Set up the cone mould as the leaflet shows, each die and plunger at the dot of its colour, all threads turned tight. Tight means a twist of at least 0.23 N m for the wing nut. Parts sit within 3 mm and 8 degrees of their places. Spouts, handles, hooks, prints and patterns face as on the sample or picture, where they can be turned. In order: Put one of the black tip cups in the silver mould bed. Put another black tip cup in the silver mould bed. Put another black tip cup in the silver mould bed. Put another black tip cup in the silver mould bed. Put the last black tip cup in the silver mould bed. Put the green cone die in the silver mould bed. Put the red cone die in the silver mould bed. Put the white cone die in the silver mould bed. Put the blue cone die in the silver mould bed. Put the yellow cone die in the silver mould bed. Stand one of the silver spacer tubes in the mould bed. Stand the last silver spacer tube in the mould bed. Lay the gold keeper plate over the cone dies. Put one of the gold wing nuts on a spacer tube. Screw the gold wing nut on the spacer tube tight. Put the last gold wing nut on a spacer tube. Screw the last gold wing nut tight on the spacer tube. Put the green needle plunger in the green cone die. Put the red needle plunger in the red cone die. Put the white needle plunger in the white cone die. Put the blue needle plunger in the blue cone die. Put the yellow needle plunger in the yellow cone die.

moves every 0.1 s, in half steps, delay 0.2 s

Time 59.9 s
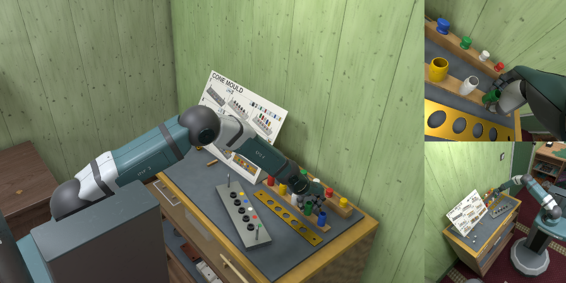C537 R578754493500600500592500539023t516527624i523566625m507565625e493642452

R491480497t499499500i500497500m500501500
R479464494i500499500
R450458482t500507499i500499500m499497499
R419466469t502515496i500496499m499493498
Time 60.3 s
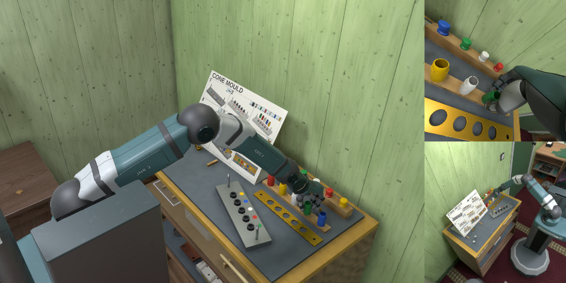C537 R577751492500600500592500539022t515527624i524564625m507564625e492641452

R400474462500498500500t501515496i499495498
R394482462t501514496i499493498m500493497
R392488462t501514496i499492498m500491497
R394490462t501515495i499491497
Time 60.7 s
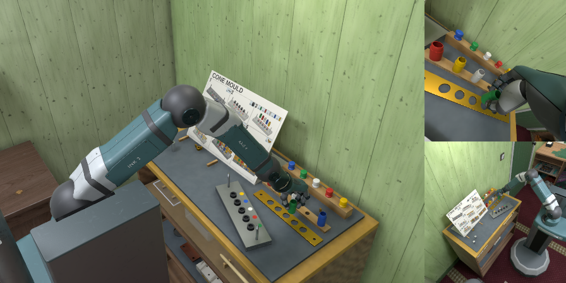C537 R558744485501600500592499540018t515530624i524564625m506563625e482623448

R396496461499498503500t501516495
R401502464m500491496
R422510472
R446514481
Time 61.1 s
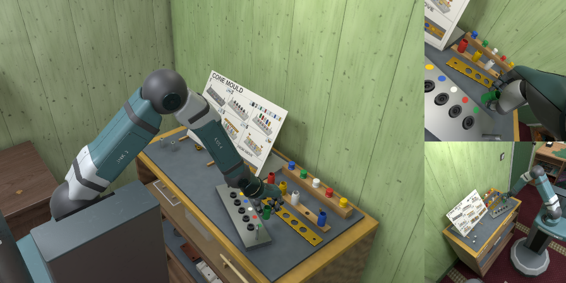C537 R536743477501600500591499541018t515530624i524563625m506562625e473613445

R474512491t500511497i499495499m499494498
hold
hold
hold
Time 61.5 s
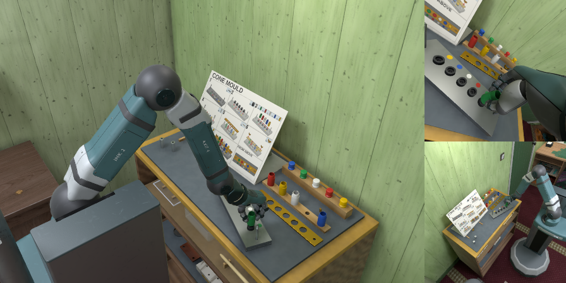C537 R529746474500600500591500541018t515530624i524563625m506563625e472612445

R498498501497496499500
R498498501493490498500
R499498503491488499500
R501500502491488499500
